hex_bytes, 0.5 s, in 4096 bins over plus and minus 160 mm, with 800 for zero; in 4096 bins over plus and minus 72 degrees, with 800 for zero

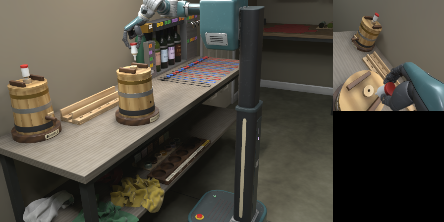R -170 320 1637, 1 100 -1, -98 1 18, 22, tips 15 27 124, 23 62 125, 6 65 125, -10 43 55, -22 42 51. Base. Camera 676, -2 37 93, 100 4 0

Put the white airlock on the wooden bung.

8DD7B7805800800800EE6801810800800800800800800800800800800800800800800800800
